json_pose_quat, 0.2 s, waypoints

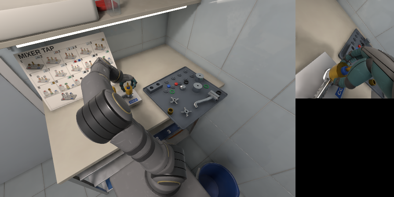R 478 -83 80, 0 0 -100, 1 -100 0, 35, tips 11 14 104, 20 60 105, 5 63 105. Base. Head -34 50. Camera 4 115 591, 53 -36 -76, -56 -83 0
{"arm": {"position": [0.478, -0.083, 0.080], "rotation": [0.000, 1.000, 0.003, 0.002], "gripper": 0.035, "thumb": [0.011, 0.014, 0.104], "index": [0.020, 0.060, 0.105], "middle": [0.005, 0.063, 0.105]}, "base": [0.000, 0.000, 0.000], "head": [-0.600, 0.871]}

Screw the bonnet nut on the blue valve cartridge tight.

{"arm": {"position": [0.477, -0.084, 0.080], "rotation": [0.001, 1.000, -0.001, 0.002], "gripper": 0.034, "thumb": [0.011, 0.013, 0.104], "index": [0.020, 0.061, 0.105], "middle": [0.005, 0.064, 0.105]}, "head": [-0.602, 0.872]}
